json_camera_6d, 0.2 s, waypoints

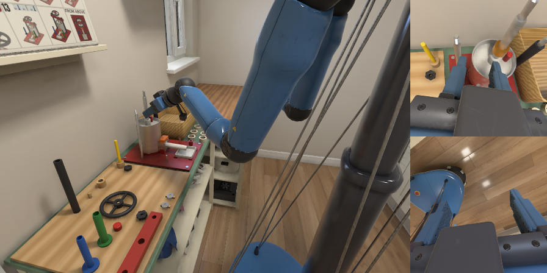R 306 -138 1158, -1 89 47, 53 -39 75, 94. L -231 -101 884, -72 32 61, 48 -41 78, 38. Base. Camera 557, 1 -88 -47
{"right": {"position": [0.306, -0.138, 1.158], "rotation": [-0.849, -0.252, 0.464, 0.528, -0.392, 0.753], "gripper": 0.094}, "left": {"position": [-0.231, -0.101, 0.884], "rotation": [-0.501, -0.854, -0.139, 0.479, -0.408, 0.778], "gripper": 0.038}, "base": [0.000, 0.000, 0.000]}

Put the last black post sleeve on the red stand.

{"right": {"position": [0.306, -0.138, 1.158], "rotation": [-0.849, -0.252, 0.464, 0.528, -0.392, 0.753], "gripper": 0.094}, "left": {"position": [-0.253, -0.073, 0.831], "rotation": [-0.499, -0.855, -0.142, 0.473, -0.406, 0.782], "gripper": 0.038}, "base": [0.000, 0.000, 0.000]}
